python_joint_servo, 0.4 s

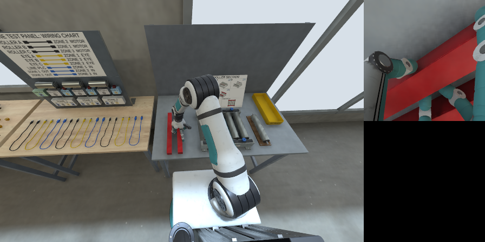R joints -19 49 101 0 30 -71, 560 178 32, 0 0 -100, 1 100 0, 39, tips 0 -28 146, 94 -31 143, 15 23 146, -15 22 146, -89 -29 145. Torso joints 768. Base. Camera 17 184 886, 60 -4 -80, -6 -100 0
arm.servo_j([-0.339, 0.860, 1.761, 0.007, 0.518, -1.232])
arm.gripper.move(0.039)
arm.move_thumb(0.000, -0.028, 0.146)
arm.move_index(0.094, -0.031, 0.143)
arm.move_middle(0.015, 0.023, 0.146)
arm.move_ring(-0.015, 0.022, 0.146)
arm.move_little(-0.089, -0.029, 0.145)
torso.move(0.768)
base.move(0.000, 0.000, 0.000)

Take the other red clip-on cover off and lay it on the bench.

arm.servo_j([-0.325, 0.723, 1.805, 0.006, 0.610, -1.227])
arm.gripper.move(0.056)
arm.move_thumb(0.000, -0.036, 0.146)
arm.move_index(0.107, -0.035, 0.134)
arm.move_middle(0.021, 0.029, 0.146)
arm.move_ring(-0.021, 0.029, 0.146)
arm.move_little(-0.106, -0.034, 0.135)
